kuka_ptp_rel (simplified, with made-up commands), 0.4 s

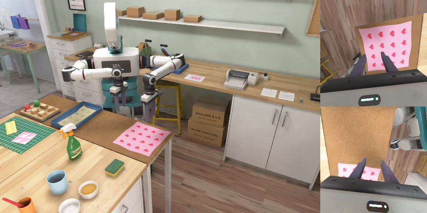R joints 98 9 -87 100 -82 92 35, 370 29 1008, 0 0 -100, -83 56 0, 57. L joints 110 41 -109 90 -75 85 102, 505 226 1007, 0 0 -100, 83 -56 0, 57. Torso joints 385. Base. Camera 1814 208 1837, -86 5 -50, 7 100 -2

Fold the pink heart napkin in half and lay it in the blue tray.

R: PTP_REL {A1 -0.47, A2 -0.37, A3 -0.43, A4 -1.64, A5 -0.56, A6 -0.24, A7 -1.34}
L: PTP_REL {A1 -0.83, A2 -0.68, A3 -0.07, A4 -1.83, A5 -0.23, A6 -0.30, A7 -1.11}
SET_base({forward 0.0, left 0.0, turn_left -0.05})
